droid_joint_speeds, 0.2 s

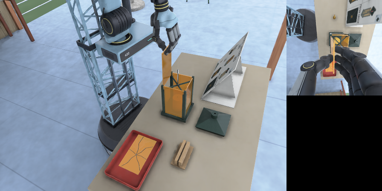R joints 1 -8 -6 135 2 47 -20, 451 -38 409, 10 2 -100, 97 22 10, 0, tips 0 -13 175, 30 7 178, 0 9 178, -30 9 178. Torso joints 530. Camera 993 -726 927, -54 49 -68, 74 67 -10

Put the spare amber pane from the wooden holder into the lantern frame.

[0.00, 0.04, 0.00, 0.05, 0.01, -0.09, -0.01, 1.00, 0.000, 0.000, 0.000, 0.000, 0.000, 0.000, 0.000, 0.000, 0.000, 0.000, 0.000, 0.000, 0.000]
